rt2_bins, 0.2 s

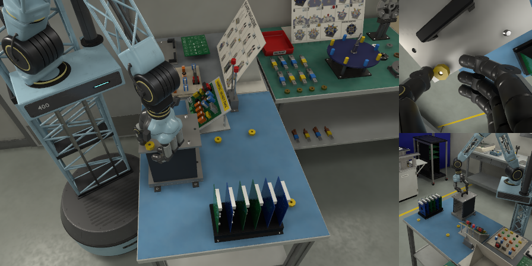R 528 201 228, -11 -6 -99, 88 47 -12, 43, tips 0 -70 175, 30 -2 169, 0 -4 168, -30 -2 169. Base. Camera 1076 29 928, -58 33 -75, 53 85 -4

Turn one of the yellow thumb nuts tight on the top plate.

0 128 137 128 128 128 128 186 128 129 129 128 128 128 128 128 128 128 128 128 128 128 128
